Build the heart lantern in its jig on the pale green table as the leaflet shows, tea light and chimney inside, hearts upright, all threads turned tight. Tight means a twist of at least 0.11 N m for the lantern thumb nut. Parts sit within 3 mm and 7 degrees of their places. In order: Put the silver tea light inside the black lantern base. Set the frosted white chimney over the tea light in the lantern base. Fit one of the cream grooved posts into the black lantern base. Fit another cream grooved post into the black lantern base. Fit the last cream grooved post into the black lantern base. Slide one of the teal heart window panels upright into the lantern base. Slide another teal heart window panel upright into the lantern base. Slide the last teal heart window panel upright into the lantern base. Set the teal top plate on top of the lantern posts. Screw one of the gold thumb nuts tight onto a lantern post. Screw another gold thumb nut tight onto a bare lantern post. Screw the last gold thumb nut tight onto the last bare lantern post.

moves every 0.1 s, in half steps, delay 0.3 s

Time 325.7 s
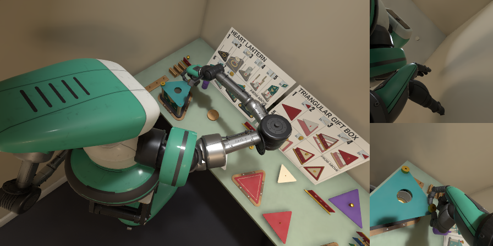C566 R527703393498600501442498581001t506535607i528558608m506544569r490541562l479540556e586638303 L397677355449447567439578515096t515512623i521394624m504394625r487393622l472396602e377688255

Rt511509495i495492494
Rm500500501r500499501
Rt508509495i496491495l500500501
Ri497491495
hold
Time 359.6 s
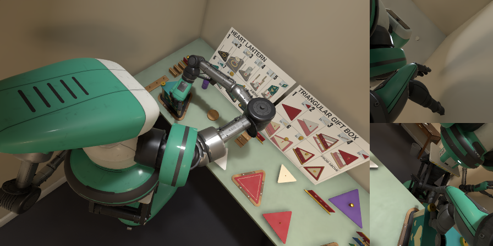C566 R516703360499600499443499418004t510534607i526560609m506545571r490542563l478540557e579643321 L397677355449447567439578515096t515512623i521394624m504394625r487393622l472396602e377688255

Ri497494497
Rt504498499i498499499
Rt502498499i499501499
Rt502497500i500504500
Rt499498500
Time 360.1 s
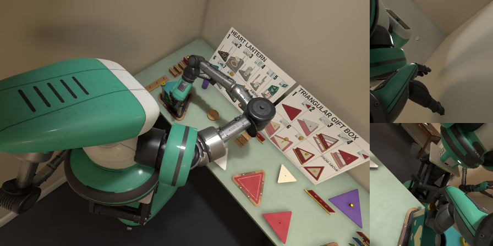C566 R516703361499600499443499418007t518532607i518563609m506545571r490542563l478540557e579643321 L397677355449447567439578515096t515512623i521394624m504394625r487393622l472396602e377688255

Rt494499500i505502500
Rt489501500i510498500
Rt487502500i512495500
Rt491503500
Rt497505500i502494499
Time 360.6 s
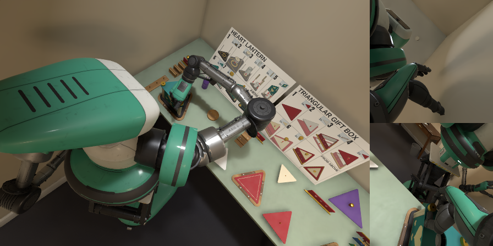C566 R516703360499600499443499418012t516528607i520567609m506545571r490542563l478540557e579643321 L397677355449447567439578515096t515512623i521394624m504394625r487393622l472396602e377688255

Rt502507499i497493498
Rt505508499i496492498
Rt505505499i496495498
Rt505503499
Rt505503498i495497498
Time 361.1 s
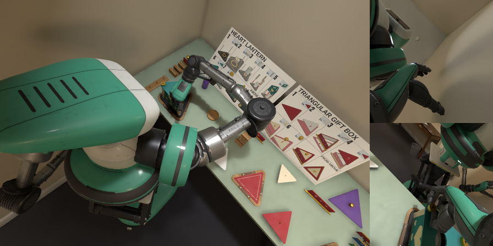C566 R516703360499600499443499418003t507534606i529559608m506545571r490542563l478540557e579643321 L397677355449447567439578515096t515512623i521394624m504394625r487393622l472396602e377688255

Rt506502498i495497498
Rt507503498i494497498
Rt508502498
Rt508503497i495495497
Rt507503497
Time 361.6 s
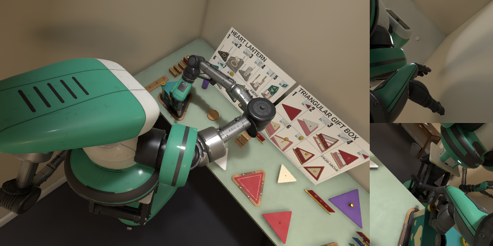C566 R516703360499600499443499418004t510534607i525561609m506545571r490542563l478540557e579643321 L397677355449447567439578515096t515512623i521394624m504394625r487393622l472396602e377688255

Rt506504497
Rt503498499i499500499
Rt502497499i499503499
Rt500497500i499504500
Rt496498500i503503500
